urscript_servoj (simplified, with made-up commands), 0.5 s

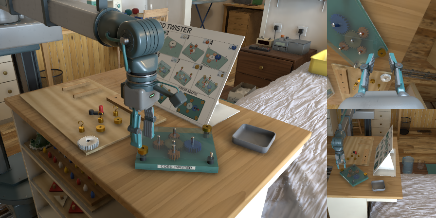R joints 1 87 214 214 0 -87 167, 936 -21 87, 0 0 -100, 20 -98 0, 38. Torso joints 675. Base. Camera 1342 -390 430, -61 66 -44, 73 69 2
servoj([0.0246, 1.5142, 0.214, 0.214, 0.0041, -1.5162, 2.9116])
rq_move(154)
set_torso([0.675])
set_base([0.000, 0.000, 0.0000])

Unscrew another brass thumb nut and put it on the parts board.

servoj([0.0246, 1.4808, 0.215, 0.215, 0.0038, -1.4823, 2.9095])
